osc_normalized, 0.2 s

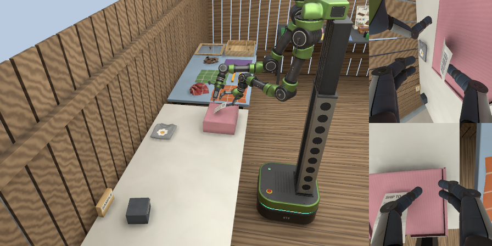R 635 -114 163, 26 0 -97, 0 -100 0, 32, tips 0 -25 145, 12 23 146, -12 24 147. L 551 -14 198, 83 16 -53, -54 2 -84, 60, tips 0 39 146, 12 -38 147, -12 -37 147. Base. Camera 314 1854 1299, 24 -79 -56, -97 -24 -7

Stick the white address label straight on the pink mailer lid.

[0.000, 0.000, 0.000, 0.000, 0.000, 0.000, 0.49, 0.000, 0.000, 0.000, 0.000, 0.000, 0.000, 0.000, 0.000, 0.000, -0.003, 0.000, -0.039, 0.000, 0.000, 0.000, 0.05, 0.000, 0.000, 0.000, 0.000, 0.000, 0.000, 0.000, 0.000, 0.000, 0.000, 0.000, 0.000]
